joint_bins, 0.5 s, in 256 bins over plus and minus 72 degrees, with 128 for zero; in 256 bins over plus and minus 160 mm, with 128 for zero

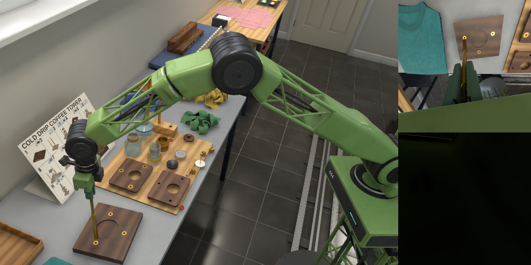R joints -4 56 72 0 51 -168, 1045 63 287, 0 0 -100, -16 -99 0, 9. Torso joints 816. Base. Camera 841 824 1189, -12 -77 -63, -99 7 10

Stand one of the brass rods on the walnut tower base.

128 129 128 128 127 128 0 128 128 128 128
